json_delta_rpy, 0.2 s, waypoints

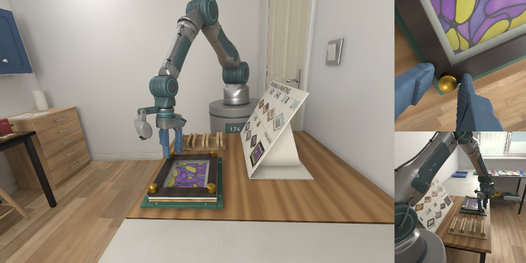R 564 -301 51, 7 -6 -100, 76 -65 9, 38. Base. Camera 1190 -93 352, -94 -13 -32, -11 99 -8

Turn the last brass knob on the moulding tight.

{"arm": {"position": {"x": 3.6, "y": 6.7, "z": -0.5}, "rotation": {"roll": 0.1, "pitch": 0.0, "yaw": 29.0}}, "base": {"forward": 0.1, "left": -0.1, "turn_left": 0.0}}
